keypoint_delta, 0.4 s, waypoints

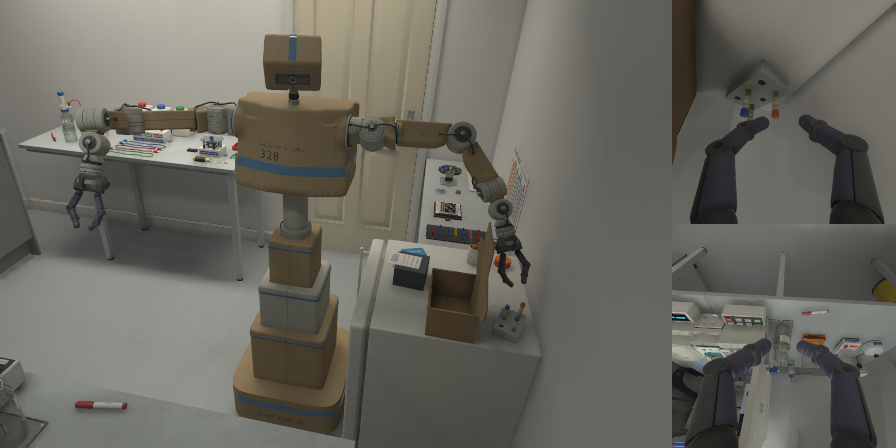R -709 693 1170, -10 87 -49, 98 1 -19, 29, tips 0 -23 146, 0 23 146. L 610 868 1194, 22 79 -57, 92 2 38, 34, tips 0 26 146, 0 -25 146. Base. Camera 991, 2 49 87, 100 -4 0

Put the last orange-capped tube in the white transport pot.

R500500500t500500500i500501500 L503509449495500498503502504t500500500i500500500 B500500500
